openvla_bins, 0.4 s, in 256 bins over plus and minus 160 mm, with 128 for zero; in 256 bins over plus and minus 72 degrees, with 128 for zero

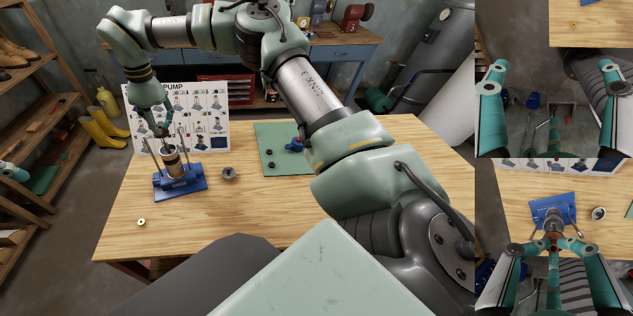R -228 -90 567, 0 67 74, 92 28 -26, 13, tips 0 -15 146, 12 7 146, -12 7 146. L -412 61 272, 0 67 74, 82 -42 38, 142, tips 0 82 147, 71 -41 147, -71 -41 147. Base. Head -35 48. Camera 640, 0 -67 -74

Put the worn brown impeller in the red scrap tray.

127 117 115 128 128 128 0 128 128 128 128 128 128 128 128 128 128 128 128 128 128 128 255 128 128 128 128 128 128 128 128 128 128 128 128 128 128
